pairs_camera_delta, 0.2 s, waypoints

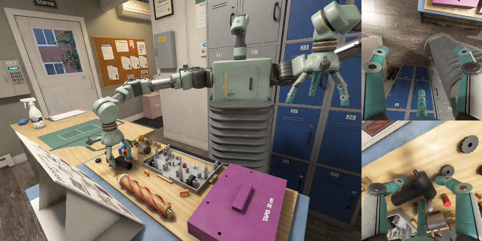R -288 177 763, 8 94 34, 6 -34 94, 64, tips 0 -40 147, 35 20 147, -35 20 147. L 460 -76 578, 8 94 34, -100 6 6, 142, tips 0 82 147, 71 -41 147, -71 -41 147. Base. Camera 445, -7 -94 -34

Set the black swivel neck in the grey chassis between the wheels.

R: position x=+1 y=+6 z=+3 rotation rx=-0.1 ry=+0.1 rz=+0.1 grip=+1 thumb thumb_x=+0 thumb_y=+0 thumb_z=+0 index index_x=+0 index_y=+0 index_z=+0 middle middle_x=-1 middle_y=+0 middle_z=+0 | L: position x=+0 y=+0 z=+0 | base forward=+0 left=+0 turn_left=+0.0
